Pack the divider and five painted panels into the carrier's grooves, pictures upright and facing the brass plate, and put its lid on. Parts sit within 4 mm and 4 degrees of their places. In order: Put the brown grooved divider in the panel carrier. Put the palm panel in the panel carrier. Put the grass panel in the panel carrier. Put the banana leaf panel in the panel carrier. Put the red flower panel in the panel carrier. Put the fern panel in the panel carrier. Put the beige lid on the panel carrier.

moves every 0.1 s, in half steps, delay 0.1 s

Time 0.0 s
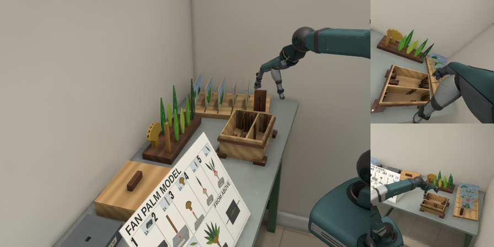C530 R567642550499600499442500582096t515488623i521606624m504606625e639585458

hold
R500496500
R500488500e500488500
R500478500e500476500
R500468500e500466500
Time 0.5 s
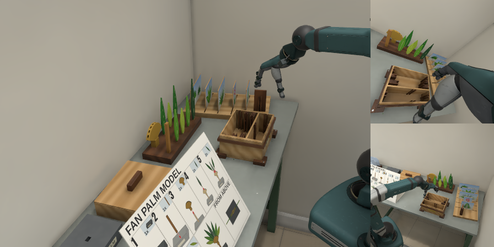C530 R567639550499600499442500582096t515488623i521606624m504606625e639582458

R500460500e500462500
R500450500e500460500
R500452500e500460500
R500456500e500460500
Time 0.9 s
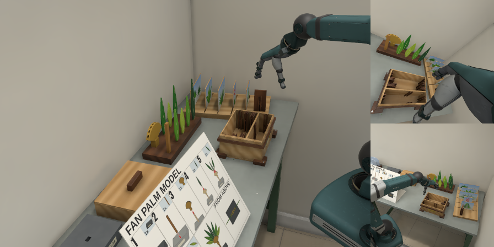C530 R567629550499600500442500582096t515488623i521606624m504606625e639574457

R500460500e500460500
R500460500e500460500
R500462500e500460500
R500460500e500460500
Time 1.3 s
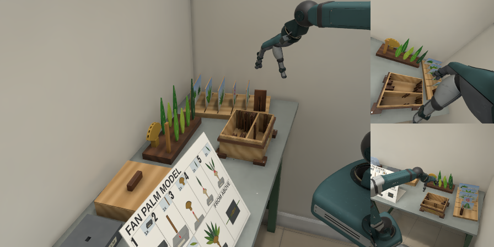C530 R567620550499600499442500582096t515488623i521606624m504606625e639565457

R500462500e500460500
R500460500e500460500
R500462500e500460500
R500460500e500460500
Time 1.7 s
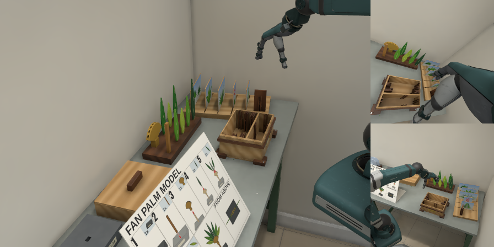C530 R567612550499600499442500582096t515488623i521606624m504606625e639556458

R502458500e500460500
R502458500e500458500
R500462500e500458500
R500462500e500458500
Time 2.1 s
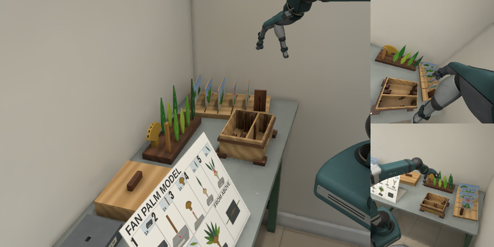C530 R567604550499600499442500582096t515488623i521606624m504606625e639550457

R500460500e500458500
R500458500e500458500
R500460500e500458500
R500466502e500458500
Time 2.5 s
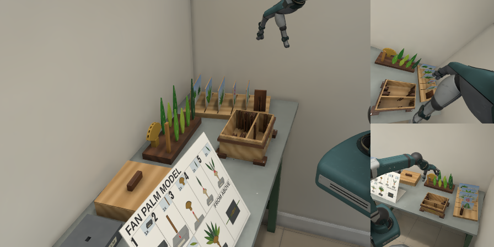C530 R567594550499600499442500582096t515488623i521606624m504606625e639538457

R500476502e500466502
R500488500e500482500
hold
hold
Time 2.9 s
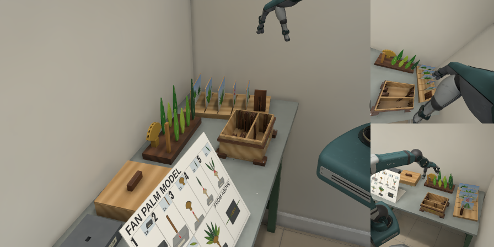C530 R567591550499600499442500582096t515488623i521606624m504606625e639534458

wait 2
Rm500498500
Ri498500500m500481499
Ri496500500m500456485
Ri495500500m501444462
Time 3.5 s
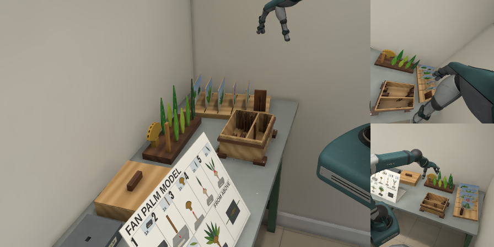C530 R567591550499600499442500582093t515488623i519606624m504586623e639534458

Ri496500500m502456456
Rm502480467
Rm501495485
Rm501498493
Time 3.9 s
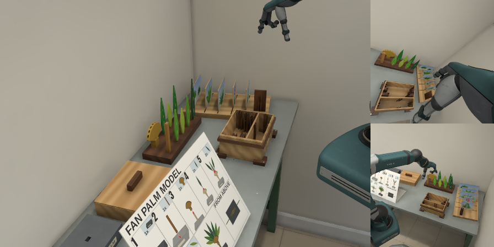C530 R567591550499600499442500582072t515488623i516605624m506544581e639534458

Rt500501501i500498501m500500495
R494502494500496500500t500511501i500484501
R484508484502490498500t500512501
R470518470504480496500t500513501
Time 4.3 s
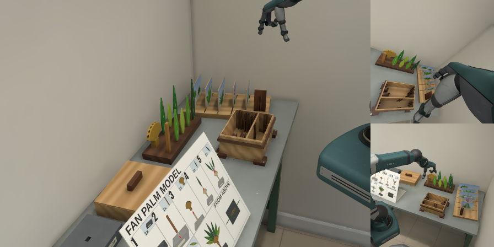C530 R566591550500600500441500581063t515492623i516596626m506544575e639534458

R455524457506472496500t500509501
R447528447508468496500
R445530439508466496500t500500498
R445530435508464496500t500500501i500492501m500500499
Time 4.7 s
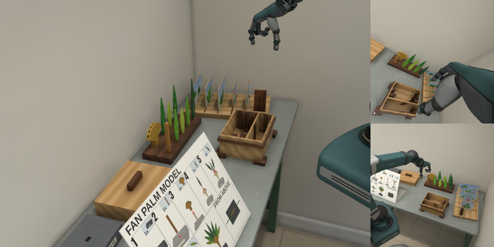C530 R556598539503600506423499564048t515504625i516589625m506544574e641534458

R445530433508464496500t500501500i500500501m500499500
R447532429508464498500
R449532425508464498500t500501499
R453530423508464498500
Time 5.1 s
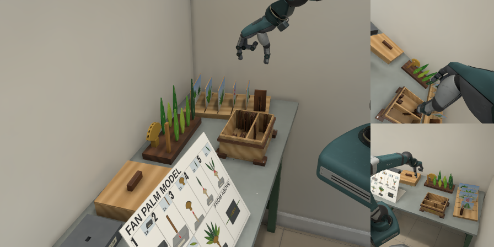C530 R545604525504599514409498541046t515505625i516589626m506543574e642534461

R455530421508464498500
R457530419508464500500
R461530417508464500500
R467530415508464500500
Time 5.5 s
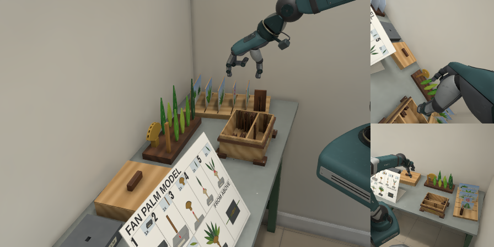C530 R538610512501598521402497518047t515504625i516589626m506543574e643534463

R471530412508464500500
R473530412508464500500
R477530410508464500500
R479530410510464502500
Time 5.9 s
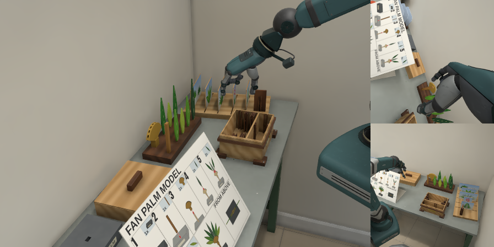C530 R531617493495596528401498488047t515504625i516589626m506543574e642533466

R481532410510464502500
R483532412510464502500
R487534410510464502500
R493532412508466502500
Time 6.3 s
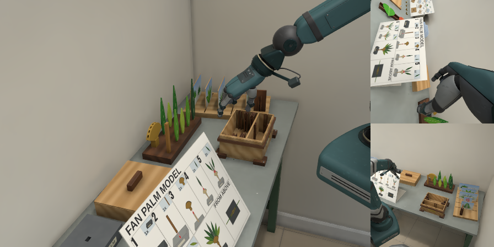C530 R527624476485593534407499462047t515504625i516589626m506543574e638533468

R497530416508468504500
R499526430508472504500
R499520448506480502500
R501512466502488500500
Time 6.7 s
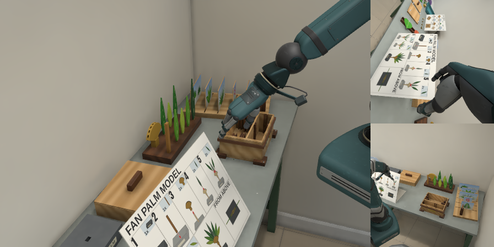C530 R526629463477591535416500446047t515504625i516589626m506543574e635533469

R502504482
hold
hold
hold
hold
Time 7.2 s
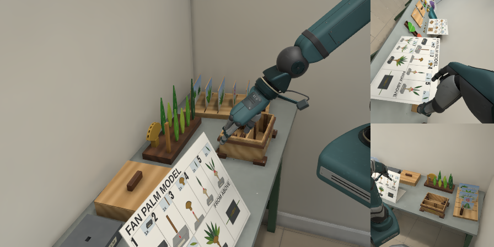C530 R526630460476591535418501443047t515504625i516589626m506543574e634533469

B500500499
B500500492
B499500480
R500500502 B498500467
B498500455
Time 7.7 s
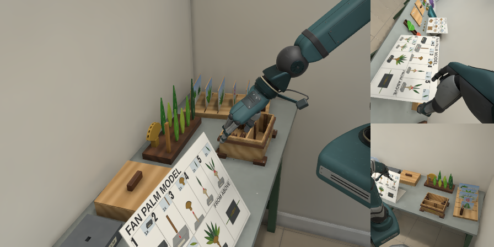C530 R526630463477591535417501445047t515504625i516589626m506543574e634533469

B498500445
R500500502 B497500436
B497500429
B497500425
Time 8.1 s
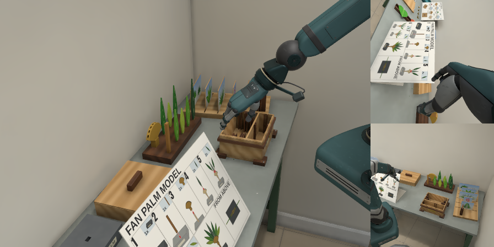C530 R530630483484591539408501461047t515504625i516589626m506543574e638533468

R500500502 B497500424
B496500425
B496500428
B497500433
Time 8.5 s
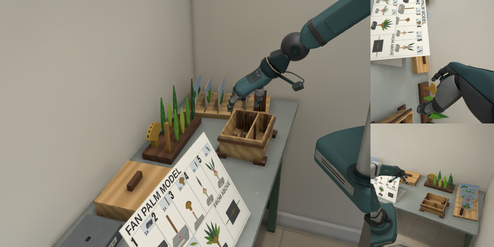C530 R540630506493591542401501483047t515504625i516589626m506543574e641533467

B498500440
B498500450
B498500461
R500500498 B498500473
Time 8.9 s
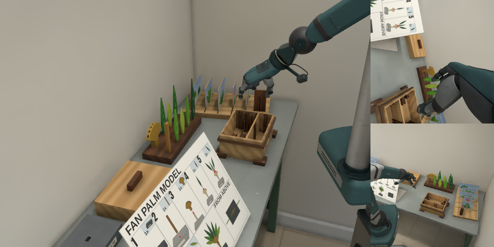C530 R550630521501591542400501500047t515504625i516589626m506543574e644533466

B499500486
R500500498 B503500494
B513500495
R500500502 B525500491
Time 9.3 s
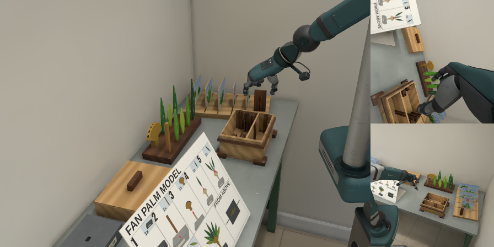C530 R553630525502591542400500504047t515504625i516589626m506543574e644533468

B536500486
B546499481
B555499476
R502500504 B560499475
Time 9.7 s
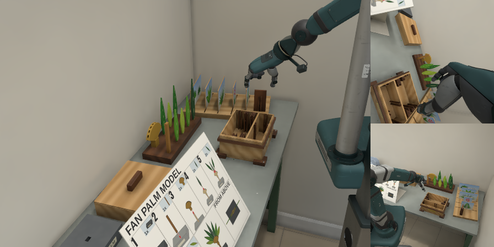C530 R558630546504591542400501509047t515504625i516589626m506543574e646533487

B564499473
B565498471
B563498472
B559499476
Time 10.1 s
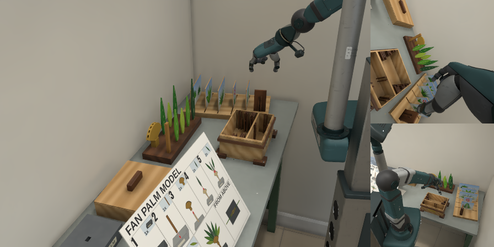C530 R567630577508591542401501517047t515504625i516589626m506543574e650533507

B553499479
B544499481
B533499485
R498498496 B522500491
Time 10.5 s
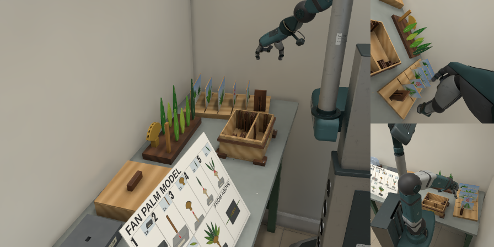C530 R577630605510591541403501523047t515504625i516589626m506543574e655533529

hold
R500500496
hold
hold
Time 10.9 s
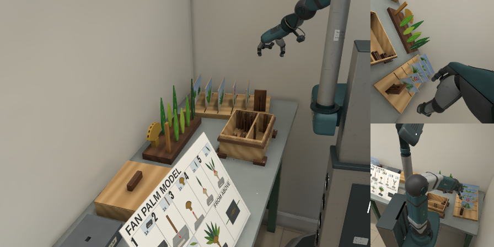C530 R580630610511591541403501525047t515504625i516589626m506543574e657533534

hold
hold
hold
R496518506
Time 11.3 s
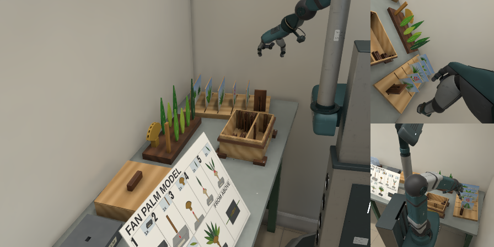C530 R580630611511591541403501525047t515504625i516589626m506543574e657533534

R492540512
R488564520
R484580524500502500500
R482592528
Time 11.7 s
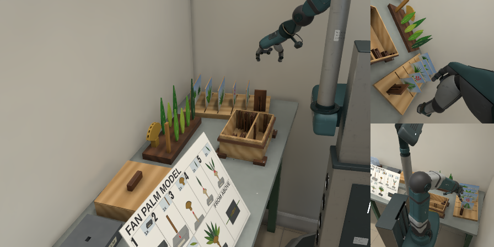C530 R578638613511591541403501525047t515504625i516589626m506543574e650533540

R480596530
R482596528502500500500
R484588524
R490568514502500502500
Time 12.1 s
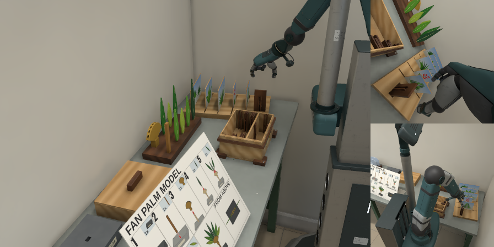C530 R575659619512591541403502526047t515504625i516589626m506543574e634538557

R496546504
R500522500
hold
hold
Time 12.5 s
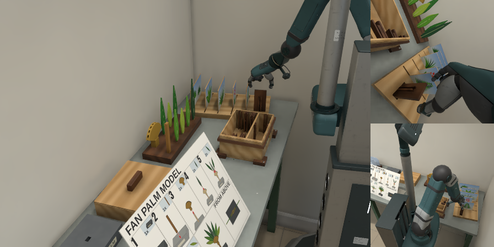C530 R573670621512590541403501526047t515504625i516589626m506543574e626543565

R500500498
R500504498
R500518500
R500532500
